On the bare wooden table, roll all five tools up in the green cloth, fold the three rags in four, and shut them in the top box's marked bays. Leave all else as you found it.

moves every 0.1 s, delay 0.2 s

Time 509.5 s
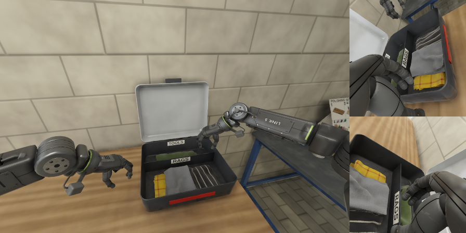C527 R536596362493600502402493521040t512513604i520565605m506566605r492534555l482533549e603552297 L455596319505600505426507433039t513487604i520435605m506435605r492467555l482467550e380554253 E488527

R500470499e498472501 L500470499e500471501
R500473499e499474501 L500473499e500474501
R499471499e499472501 L500471499e500472501
R499470498e499471501 L500470499e500471501
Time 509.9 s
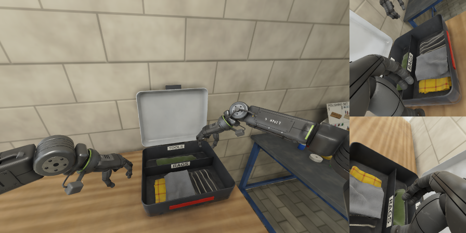C527 R536595362493600501402493521040t512513604i520565605m506566605r492534555l482533549e603552297 L455595319505600505426507433039t513487604i520435605m506435605r492467555l482467550e380554253 E488527

R499469498e499470501 L500469499e500470501
R500469498e499470501 L500470499e500470501
R500469499e498470501 L500470498e500470501
R500471499e498471501 L500471499e500472501
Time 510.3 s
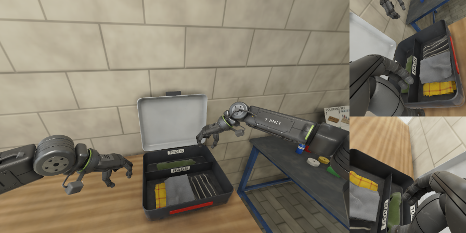C527 R536595362493600501402493521040t512513604i520565605m506566605r492534555l482533549e603552297 L455595319505600504426507433039t513487604i520435605m506435605r492467555l482467550e380554252 E488527

R500472499e498473502 L500473499e500474501
R500473499e499473501 L500473499e500473501
R500470498e499472501 L500471498e500471501
R500469498e499470501 L500469498e500470500
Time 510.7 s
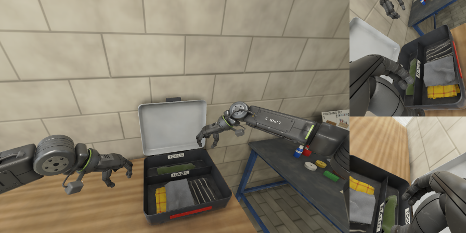C527 R536595362493600502402493521040t512513604i520565605m506566605r492534555l482533549e603551297 L455595319505600505426507433039t513487604i520435605m506435605r492467555l482467550e380554253 E488527

R500469498e498471501 L500469498e500470501
R500472499e498473502 L500472499e500473501
R500472499e498472502 L500472499e500473501
R500472499e498471502 L500472499e500472501
